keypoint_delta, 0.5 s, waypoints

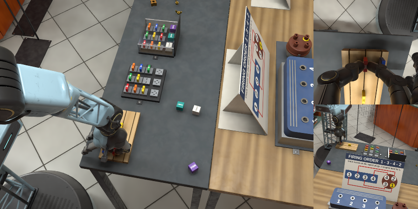R -223 1127 487, -7 100 1, -98 -7 19, 2, tips 0 -15 175, 30 106 171, 0 11 178, -30 106 171. Camera 1177, -5 85 52, 100 5 0

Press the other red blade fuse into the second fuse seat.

R511452533497500501505501500t500521490i500491505m500468482r500490505
